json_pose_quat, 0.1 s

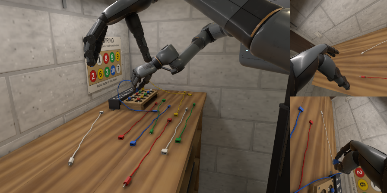R 500 -347 1004, 35 -36 -86, 88 45 17, 3, tips 15 33 123, 25 60 125, 6 45 63, -14 43 57. L 586 152 1190, 0 0 -100, -100 0 0, 96, tips 17 13 122, 29 -106 123, 6 -107 125, -18 -107 121. Base. Camera 601 607 1226, -14 -95 -27, -99 15 -2
{"right": {"position": [0.500, -0.347, 1.004], "rotation": [0.254, 0.523, 0.812, -0.060], "gripper": 0.003, "thumb": [0.015, 0.033, 0.123], "index": [0.025, 0.060, 0.125], "middle": [0.006, 0.045, 0.063], "ring": [-0.014, 0.043, 0.057]}, "left": {"position": [0.586, 0.152, 1.190], "rotation": [0.001, 0.707, -0.707, 0.000], "gripper": 0.096, "thumb": [0.017, 0.013, 0.122], "index": [0.029, -0.106, 0.123], "middle": [0.006, -0.107, 0.125], "ring": [-0.018, -0.107, 0.121]}, "base": [0.000, 0.000, 0.000]}

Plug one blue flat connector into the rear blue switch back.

{"right": {"position": [0.485, -0.387, 1.001], "rotation": [0.326, 0.454, 0.827, -0.064], "gripper": 0.000, "thumb": [0.019, 0.052, 0.116], "index": [0.023, 0.042, 0.117], "ring": [-0.013, 0.043, 0.057]}, "left": {"position": [0.587, 0.152, 1.189]}}
